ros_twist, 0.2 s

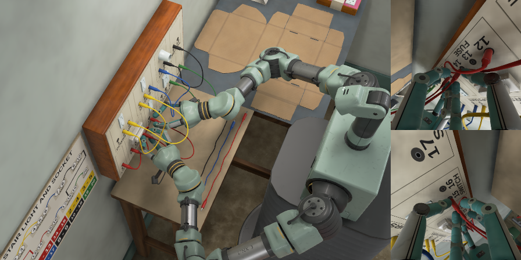R 626 35 201, 84 45 -30, -54 69 -48, 21, tips 0 -18 147, 16 10 146, -16 9 146. L 624 101 200, 85 -50 -18, 53 80 28, 24, tips 0 20 146, 18 -10 147, -17 -10 146. Base. Camera 155 766 1660, 20 -45 -87, -91 -41 0

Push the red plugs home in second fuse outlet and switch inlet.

right_twist: {linear: {x: 0.000, y: 0.000, z: 0.000}, angular: {x: 0.00, y: 0.00, z: 0.00}}
right_gripper: {position: 0.021}
right_thumb: {thumb_x: 0.000, thumb_y: 0.000, thumb_z: 0.000}
right_index: {index_x: 0.000, index_y: 0.000, index_z: 0.000}
right_middle: {middle_x: 0.000, middle_y: 0.000, middle_z: 0.000}
left_twist: {linear: {x: 0.000, y: 0.000, z: 0.000}, angular: {x: 0.00, y: 0.00, z: 0.00}}
left_gripper: {position: 0.000}
left_thumb: {thumb_x: 0.000, thumb_y: -0.018, thumb_z: 0.000}
left_index: {index_x: -0.056, index_y: 0.033, index_z: -0.036}
left_middle: {middle_x: 0.054, middle_y: 0.028, middle_z: -0.033}
cmd_vel: {linear: {x: 0.000, y: 0.000}, angular: {z: 0.00}}
